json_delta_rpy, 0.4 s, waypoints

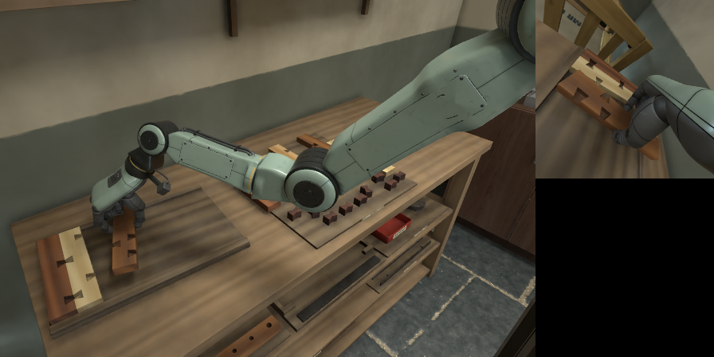R 726 328 85, 16 -7 -98, 47 88 1, 28, tips 19 23 148, 19 86 150, 8 54 76, -13 51 67. Base. Camera 38 557 649, 56 -61 -56, -74 -67 0

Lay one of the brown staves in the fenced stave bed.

{"arm": {"position": {"x": 4.1, "y": 35.1, "z": -10.8}, "rotation": {"roll": 0.4, "pitch": 0.3, "yaw": 12.4}, "grip": 0.11, "thumb": {"thumb_x": 1.4, "thumb_y": 23.9, "thumb_z": -5.0}, "index": {"index_x": 3.1, "index_y": -23.6, "index_z": -5.9}, "middle": {"middle_x": 0.0, "middle_y": 0.1, "middle_z": 0.0}, "ring": {"ring_x": 0.0, "ring_y": -0.8, "ring_z": 0.5}}, "base": {"forward": -0.2, "left": 0.0, "turn_left": 0.0}}
